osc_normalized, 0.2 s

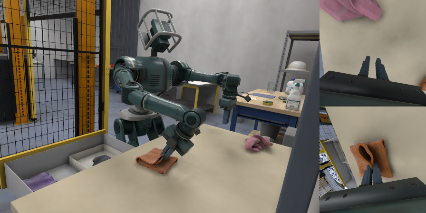R 518 -314 201, -50 -12 -86, 83 21 -52, 5. L 521 103 279, 0 0 -100, 21 -98 0, 18. Base. Camera 1024 -820 568, -72 65 -24, 66 75 8

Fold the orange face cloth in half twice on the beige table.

[0.053, 0.008, -0.065, -0.018, 0.088, 0.002, 1.00, 0.000, 0.000, 0.000, 0.000, 0.000, 0.000, 0.67, 0.000, 0.000, 0.000]
